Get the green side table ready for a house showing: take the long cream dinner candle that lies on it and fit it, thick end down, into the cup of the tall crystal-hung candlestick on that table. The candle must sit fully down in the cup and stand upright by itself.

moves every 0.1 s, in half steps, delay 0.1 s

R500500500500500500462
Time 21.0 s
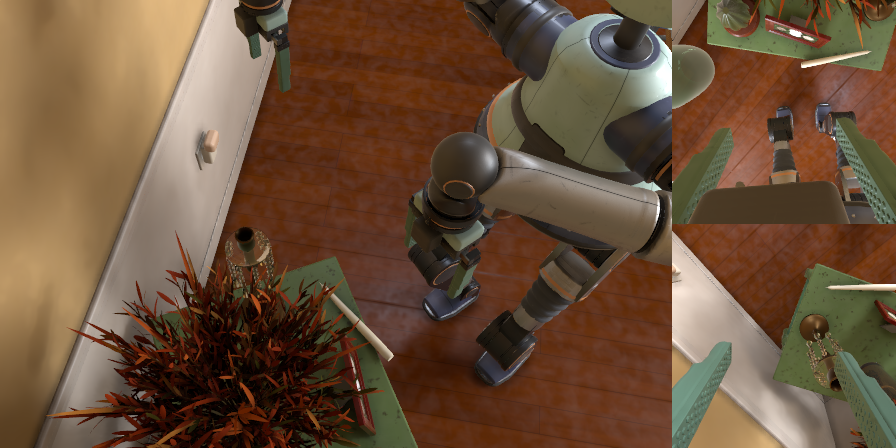C560 R474700440500600500557500418080e519646495 L534693345501600500443500582080e603646330

R504512507497496502500
R512530516492490502500
R522554529486482504500
R530572538483476506500
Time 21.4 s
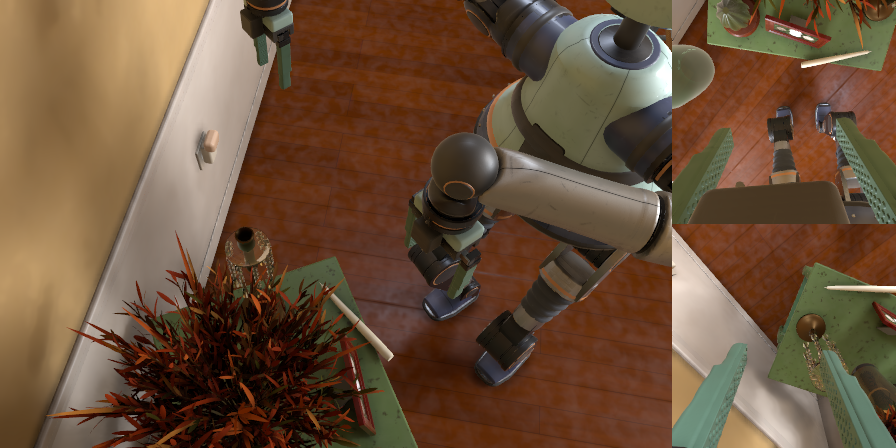C560 R476707444498600494563497422047e520651504 L534693345501600500443500582080e603646330

R537582541480474505500
R539584537478474506500
R539588530478474506500
R539590521480472505500
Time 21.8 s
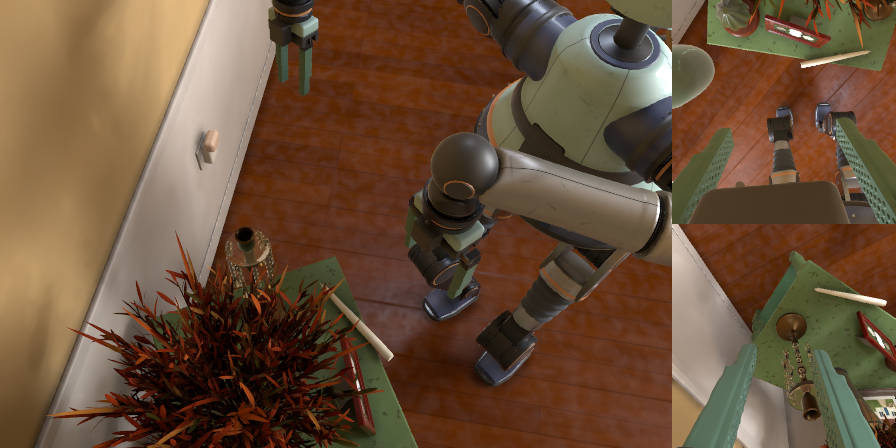C560 R484725451495597478577489438042e524677525 L534693345501600500443500582080e603646330

R537592510480472505500e533676534
R537594499481470507500e544658518
R535596488484470508500e544610506
R534596475485470507500
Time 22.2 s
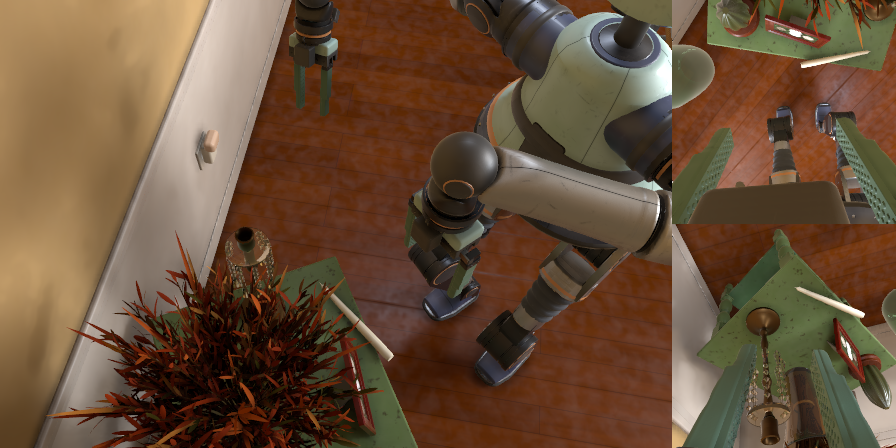C560 R492745451497593463590486458042e533709530 L534694345501600500443500582080e603646329

R532592464488470507500
R529590456491470508500
R527586448494470506500
R525584445495470508500e478520476
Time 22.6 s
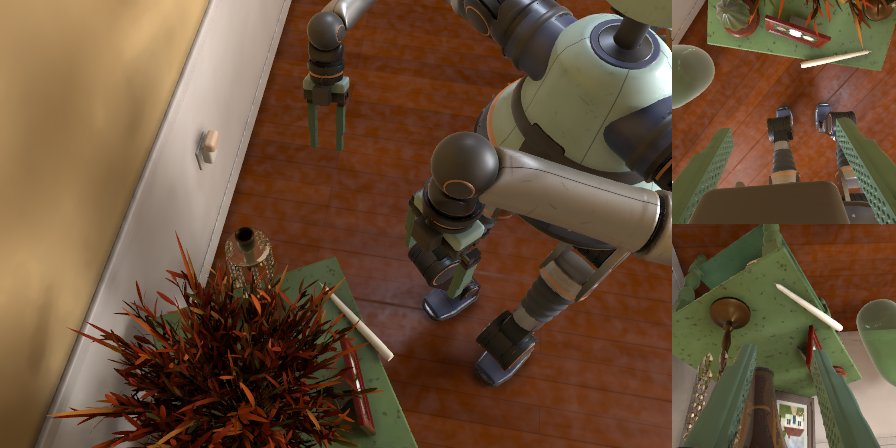C560 R499765442502590457598489481042e535715529 L534693345501600500443500582080e603646330

R524582443498472508500e484554463
R525578438498472508500
R526578435500472507500
R526576435502472508500
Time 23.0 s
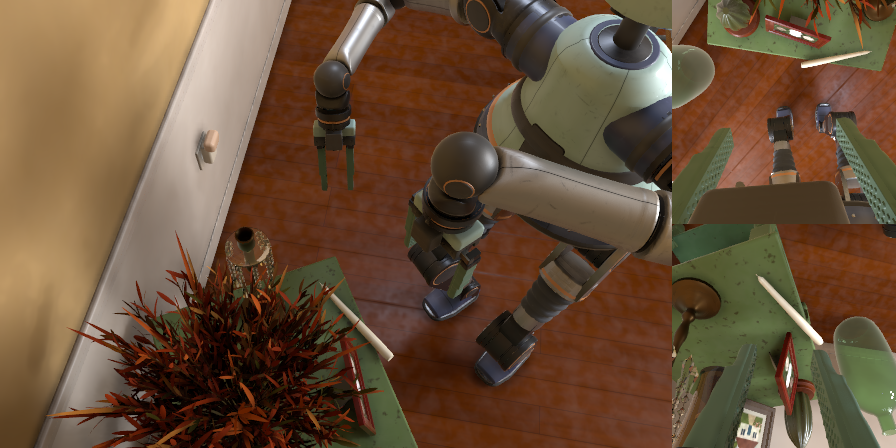C560 R504783429507590457600494503042e532729519 L534693345501600500443500582080e603646330

R526576432504472510500
R526572432504472510500
R528572434504472510500
R526570432504474510500
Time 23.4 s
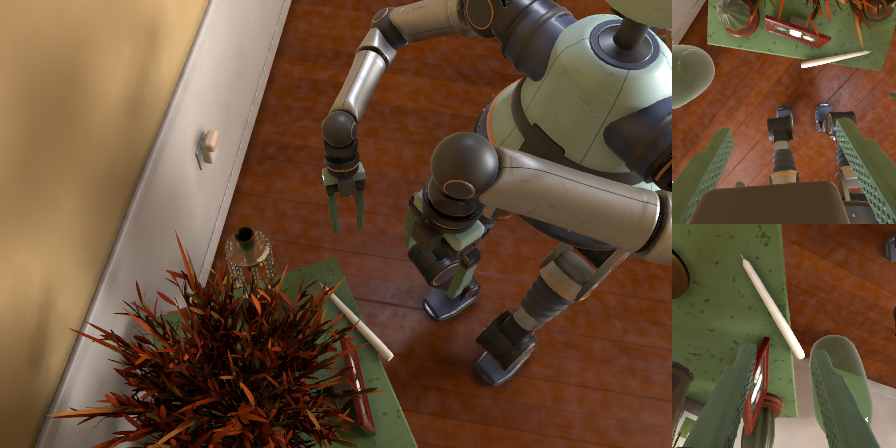C560 R511800414510592461597501525042e532743503 L534693345501600500443500582080e603646330

R527570429505474511500
R526570428505474511500
R526568428505474511500
R525566426504474514500
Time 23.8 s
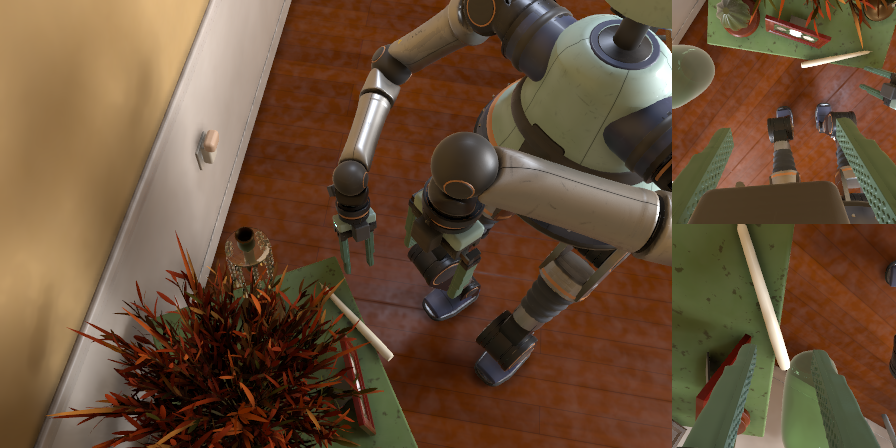C560 R516815398510594467589507544042e532751486 L534693345501600500443500582080e603646330

R526564423502474515500
R525562422502476515500
R521554426502478515500
R518542437501482513500
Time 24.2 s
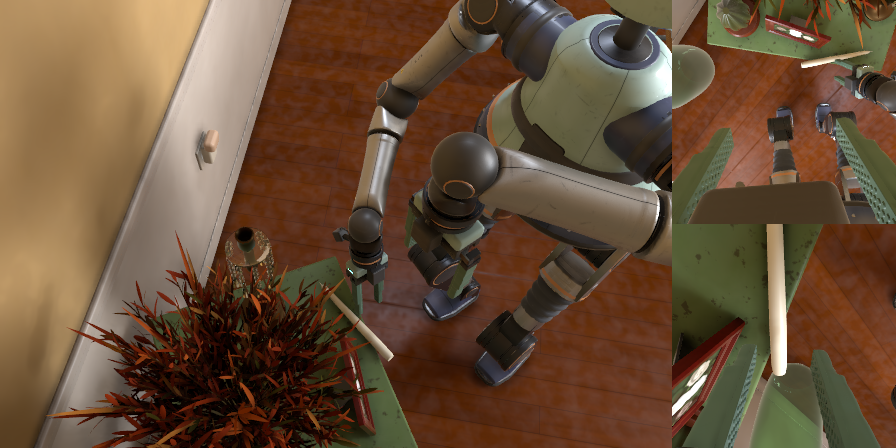C560 R522828381505595470578514561042e535754467 L534693345501600500443500582080e603646330

R510526459501488509500
R504512483
hold
hold
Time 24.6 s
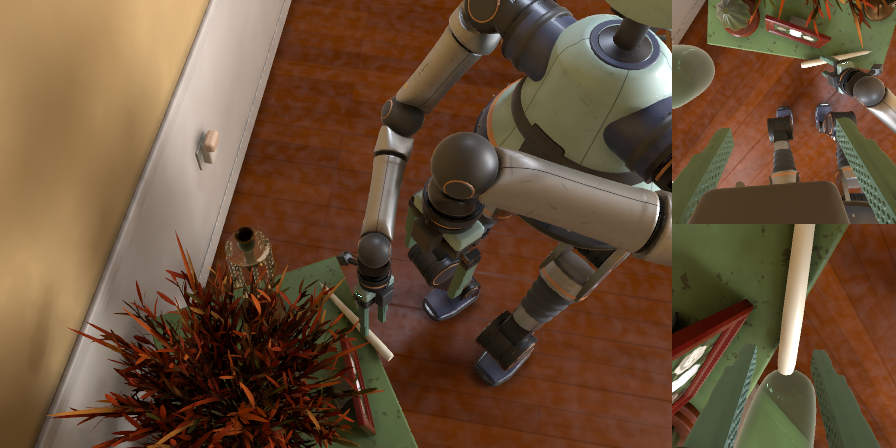C560 R523832376503596471574517565042e537754460 L534693345501600500443500582080e603646330

hold
R501530497
R501560494
R504566491
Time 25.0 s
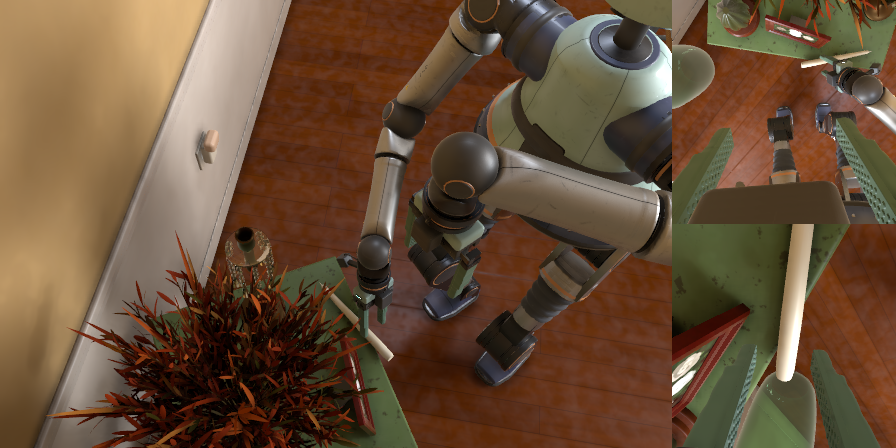C560 R523838375503596471574517565042e538755457 L534693345501600500443500582080e603646330

R501558490
R500544493
R501530494
R500512496
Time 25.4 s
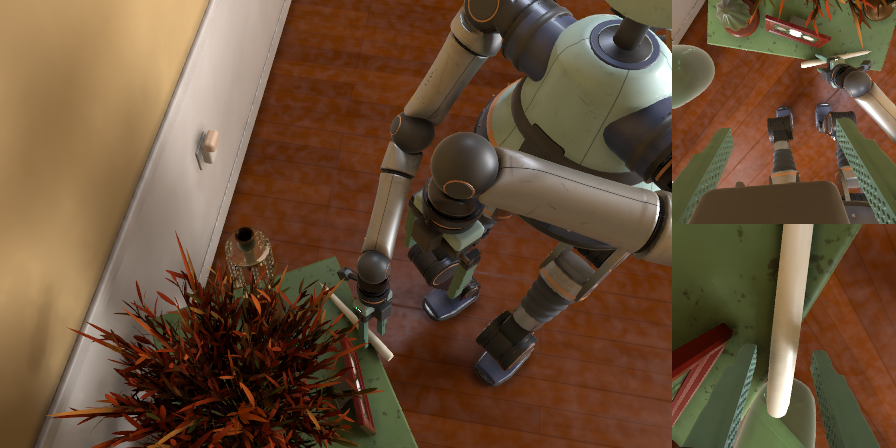C560 R524848374504596471574517565042e542754449 L534693345501600500443500582080e603646330

hold
R500500500
R500500500500500500460
R500500500500500500460
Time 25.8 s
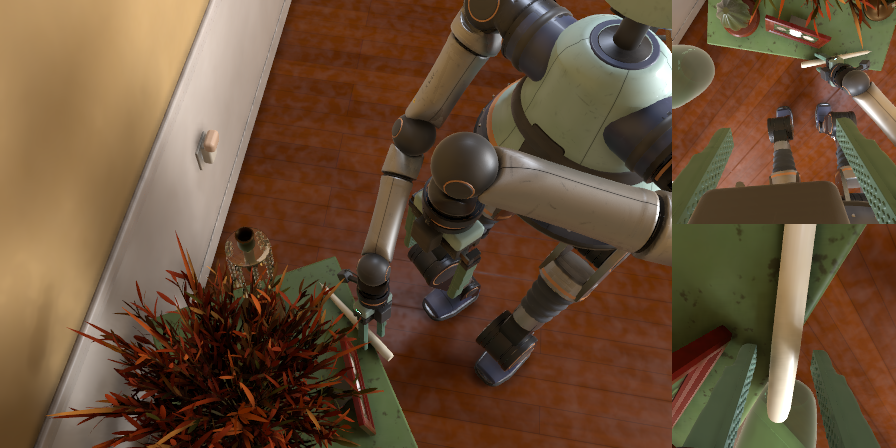C560 R524849373503596471574517565038e542754449 L534693345501600500443500582080e603646330

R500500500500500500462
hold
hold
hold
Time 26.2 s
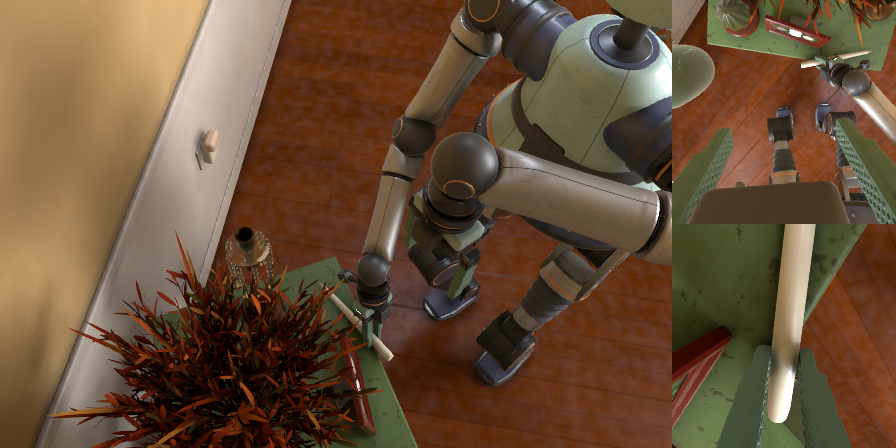C560 R523848373503596471574517565019e542754449 L534693345501600500443500582080e603646330

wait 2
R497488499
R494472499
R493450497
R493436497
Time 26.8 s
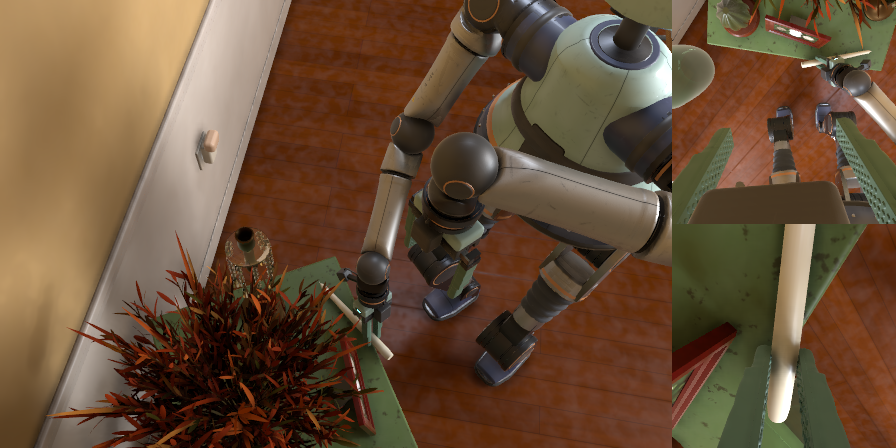C560 R523844373503596471574517565019e540754452 L534694345501600500443500582080e603646330

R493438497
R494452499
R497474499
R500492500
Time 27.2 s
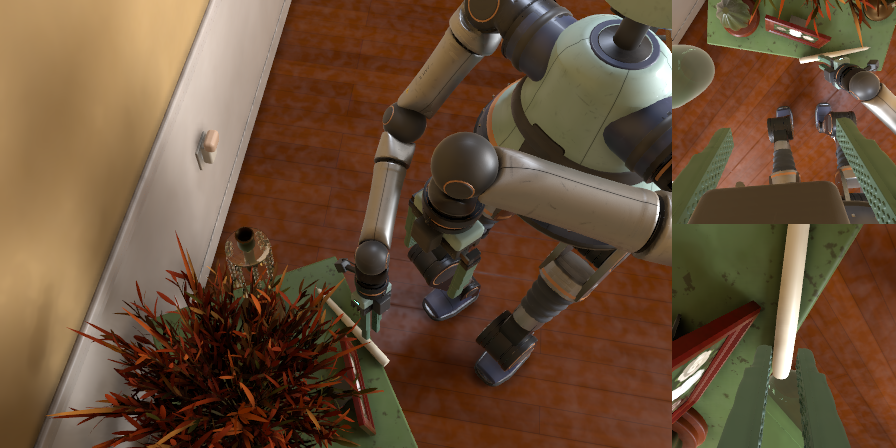C560 R522833373503596471574517565010e537754457 L534693345501600500443500582080e603646330

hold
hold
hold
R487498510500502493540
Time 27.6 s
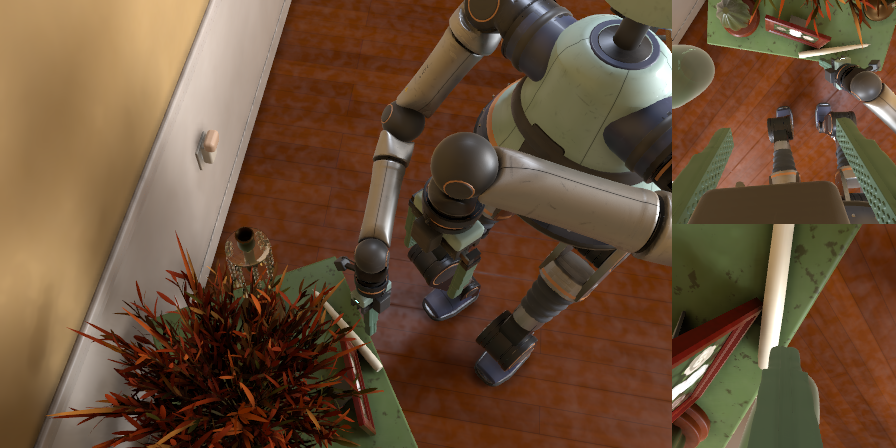C560 R522832373503596471574517565000e537754457 L534693345501600500443500582080e603646330

R472496519501502486500
R459496525499504479500
R454498524501504476500
R459496513501504478500
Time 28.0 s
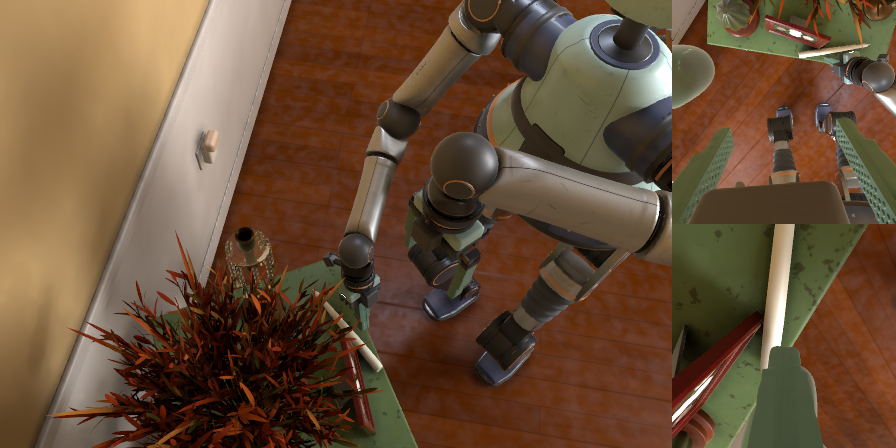C560 R515832377514595471577508563007e532751456 L534693345501600500443500582080e603646330

R472496503500502484500
R486500504
R494500501501500497500
hold
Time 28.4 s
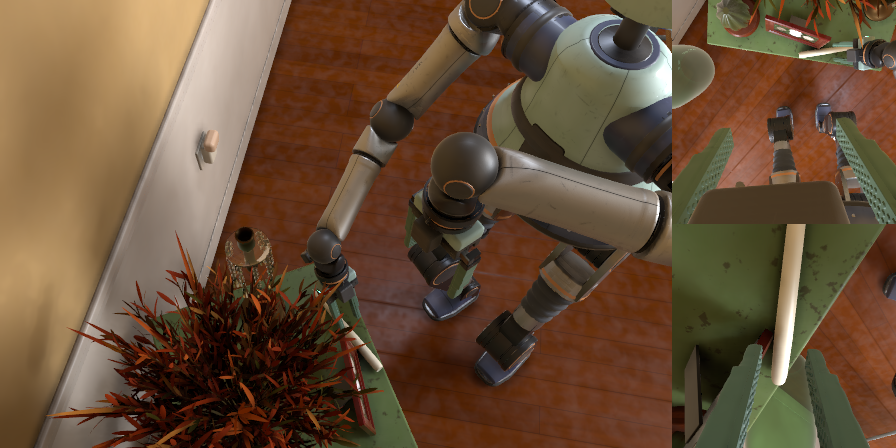C560 R510831378523593471579500562040e530748453 L534693345501600500443500582080e603646330

hold
R500502500 L500502500
R500512500e501512502 L500510500e500510500
R500528500e499528503 L500526500e500528500
